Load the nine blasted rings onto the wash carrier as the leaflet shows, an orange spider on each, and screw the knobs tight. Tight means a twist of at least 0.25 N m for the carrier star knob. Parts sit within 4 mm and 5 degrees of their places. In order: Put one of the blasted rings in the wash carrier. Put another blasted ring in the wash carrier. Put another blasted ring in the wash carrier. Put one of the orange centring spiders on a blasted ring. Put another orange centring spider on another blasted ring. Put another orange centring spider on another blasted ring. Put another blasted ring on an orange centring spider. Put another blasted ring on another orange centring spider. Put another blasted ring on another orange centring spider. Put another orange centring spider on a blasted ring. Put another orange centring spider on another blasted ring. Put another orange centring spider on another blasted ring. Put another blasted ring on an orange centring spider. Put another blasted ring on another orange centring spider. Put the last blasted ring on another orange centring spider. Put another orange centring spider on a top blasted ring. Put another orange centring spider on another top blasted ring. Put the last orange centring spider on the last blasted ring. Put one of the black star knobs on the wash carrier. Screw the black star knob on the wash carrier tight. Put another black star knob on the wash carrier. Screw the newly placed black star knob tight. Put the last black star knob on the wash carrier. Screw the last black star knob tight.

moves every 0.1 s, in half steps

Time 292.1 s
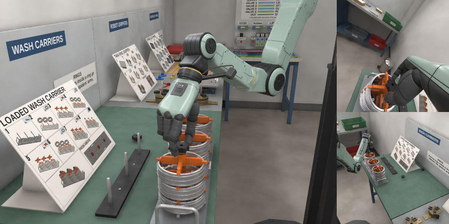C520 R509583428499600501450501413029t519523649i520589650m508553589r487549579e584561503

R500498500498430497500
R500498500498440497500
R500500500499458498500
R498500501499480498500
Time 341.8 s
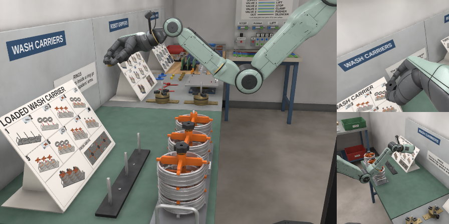C520 R449547534436556446435500576018t519529648i521579650m509553579r486550570e576568535

R546488481500494500500
R572498469500490500500
R588508464500488500500t501506499i500494499
R594516462500486500500t501507498i501493498
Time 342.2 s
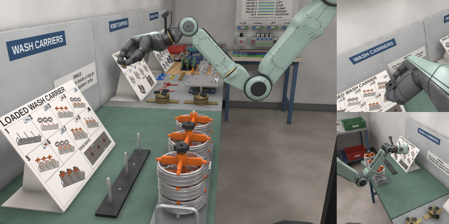C520 R465548527440556442430499572018t521529649i520579650m509553579r486550570e585575534

R595526461500486500500t501508498i501491498m500500499r500501499
R594530462499486498500t500509498i501490498m500501498r500501498
R592534463499486498500t500510498i501490498m500501497
R593536460500486500500t501511498i502489497r500501498
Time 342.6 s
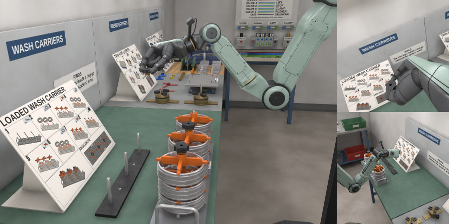C520 R486554518446556437424499565018t520530649i520579650m509554577r486551569e602584532

R593540460500486500500
R591540461499486498500
R588544464499488498500
R586548465500488500500
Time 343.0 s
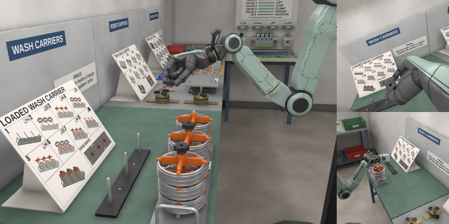C520 R506564509451556433419499558018t520529649i521578650m509554576r486552568e623590529

R582550466500488500500
R576550468499488498500
R559548475499490498500t501510498i501491498
R541544484t501511498i501490498
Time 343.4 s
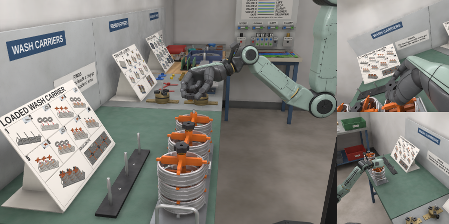C520 R521574503456556430415500552018t520529649i521578650m509554576r486552568e644592528

R523532490500496500500t501510498i501491498
R509522496t501506499i501494499
Rt500504499i500495499m500500501r500499501
R500504500499500498500m500499502r500499502
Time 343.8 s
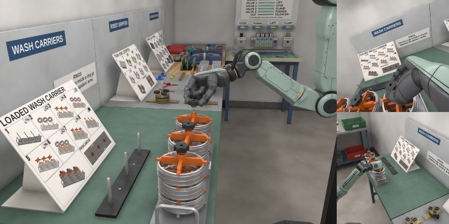C520 R523578502457556429414500551018t520529649i520579650m509554576r486551568e650591528

Rm500499503
Rr500499502
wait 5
R501500502
hold
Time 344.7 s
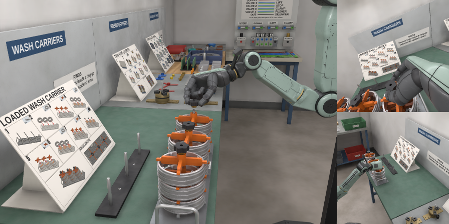C520 R523578502458556429414500551018t520529648i520579650m509553579r486550570e650591528

hold
hold
R497506500501500502500
R497514500501500504500
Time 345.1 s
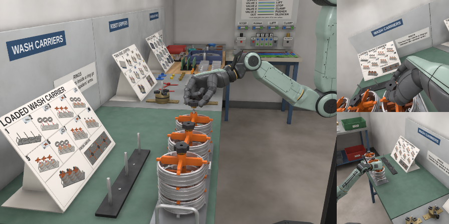C520 R523579502457556429414499551018t520529648i520579650m509553579r486550570e651591528

R499516498
R500516500
R500514500
R500510500500502500500
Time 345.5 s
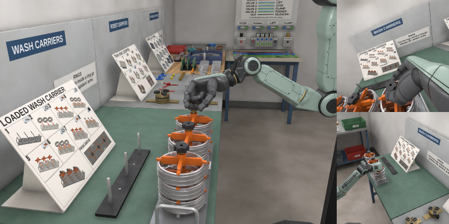C520 R523583502456555429414498551018t520529648i520579650m509553579r486550570e653591528

R502506499500514500500
R503504498502526499500t500506499
R505504496502532499500t500508499i501494498
R504504495500534500500i501493498m500500499r500501499
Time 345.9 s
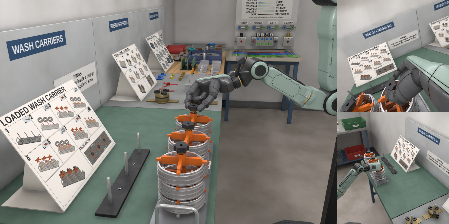C520 R523583502444556439426498567017t520529648i520578650m509553579r486550570e657590531

R504502495500534500500t499509499i501491498m500501498r500501498
R502502496500532500500t499510498i501490498
R502502496500532500500t500511498i502489497m500501498r500501498
R502502496500534500500
